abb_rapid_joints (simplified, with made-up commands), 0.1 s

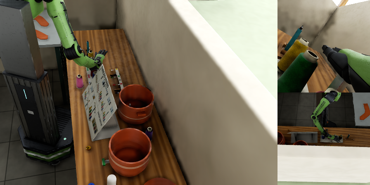R joints -28 28 70 26 27, 316 -360 77, 50 2 -86, 86 5 51, 30, tips 56 103 74, 27 143 97, 4 153 102, -18 145 98. Torso joints 905. Camera -1208 -952 1316, 72 12 -69, 25 -96 9
MoveAbsJ [-27.9,27.8,70.1,25.6,26.5], v10, fine, tool0;
g_MoveTo 29.8;
Set_thumb [55.7,103.5,74.5];
Set_index [26.6,143.2,97.1];
Set_middle [4.1,153.5,102.0];
Set_ring [-17.9,144.5,97.6];
Set_torso [905.1];

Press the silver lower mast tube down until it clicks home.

MoveAbsJ [-26.6,26.9,66.6,27.6,26.2], v150, fine, tool0;
g_MoveTo 30.1;
Set_middle [4.0,153.1,102.2];
Set_ring [-17.9,144.0,98.0];
Set_torso [903.8];
